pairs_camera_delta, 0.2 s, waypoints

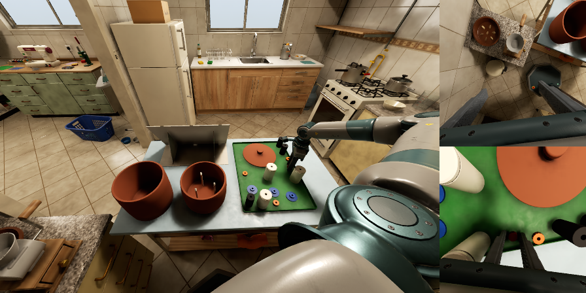R 411 115 862, 0 73 68, 31 -65 69, 34. L -575 181 86, 0 73 68, 86 -35 37, 128. Base. Head -31 43. Camera 692, 0 -73 -68

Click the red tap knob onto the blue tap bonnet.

R: position x=+0 y=+0 z=+0 rotation rx=+0.1 ry=+0.0 rz=+0.0 grip=-33 | base forward=+0 left=+0 turn_left=+0.0
